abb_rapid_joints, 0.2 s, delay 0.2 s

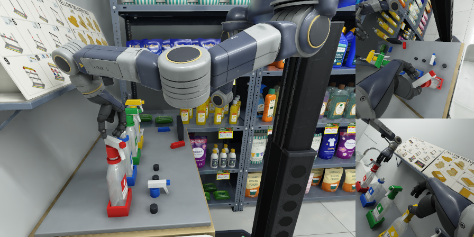R joints 74 20 -30 97 86 -89 -64, 454 -315 356, 48 42 -77, 58 50 64, 27, tips 15 26 125, 24 67 126, 7 68 125, -10 40 66, -21 39 59. L joints 19 76 -71 48 91 -98 -100, 564 134 310, 15 17 -97, 60 77 23, 28, tips 15 -25 124, 24 -68 125, 6 -68 125, -10 -42 57, -23 -41 51. Torso joints 826. Base. Camera 383 679 563, -5 -93 -36, -100 5 -1
T_ROB_R: MoveAbsJ [74.2,20.5,-29.7,97.4,86.1,-88.7,-64.0], vmax, fine, tool0;
T_ROB_R: g_MoveTo 26.7;
T_ROB_R: Set_thumb [14.6,25.7,124.5];
T_ROB_R: Set_index [23.7,67.2,125.8];
T_ROB_R: Set_middle [6.7,67.6,125.2];
T_ROB_R: Set_ring [-10.3,40.4,66.3];
T_ROB_R: Set_little [-21.2,39.1,59.3];
T_ROB_L: MoveAbsJ [19.5,76.3,-71.4,48.3,91.3,-97.9,-100.3], vmax, fine, tool0;
T_ROB_L: g_MoveTo 27.9;
T_ROB_L: Set_thumb [14.9,-25.1,124.5];
T_ROB_L: Set_index [23.5,-68.5,125.0];
T_ROB_L: Set_middle [6.3,-67.6,124.8];
T_ROB_L: Set_ring [-10.1,-42.5,56.7];
T_ROB_L: Set_little [-22.6,-41.3,51.3];
Set_torso [825.7];
Set_base [0.0,0.0,0.0];

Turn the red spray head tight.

T_ROB_R: MoveAbsJ [74.2,20.4,-29.7,97.3,86.1,-88.7,-64.2], vmax, fine, tool0;
T_ROB_R: g_MoveTo 26.3;
T_ROB_R: Set_thumb [14.6,25.0,124.5];
T_ROB_R: Set_middle [6.7,67.7,125.2];
T_ROB_R: Set_little [-21.5,38.9,59.4];
T_ROB_L: MoveAbsJ [27.9,74.3,-71.3,62.0,87.4,-85.7,-60.6], vmax, fine, tool0;
T_ROB_L: g_MoveTo 36.8;
T_ROB_L: Set_thumb [14.9,-21.0,124.4];
T_ROB_L: Set_index [23.5,-71.8,124.9];
T_ROB_L: Set_middle [6.3,-72.6,124.7];
T_ROB_L: Set_ring [-10.1,-41.5,64.4];
T_ROB_L: Set_little [-21.4,-39.7,56.9];
